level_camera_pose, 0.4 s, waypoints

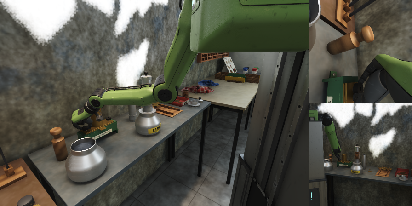R -354 380 707, -9 86 50, -98 0 -18, 11, tips 15 29 124, 15 65 125, 6 44 73, -10 40 65. Base. Camera 480, -1 34 94, 100 2 0
R412595427491586550402500482011t500500500i500500500m500500500r500500500 B500500500

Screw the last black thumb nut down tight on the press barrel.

R412595427492587549401500485000t504532487i505469487m500500495r500500496
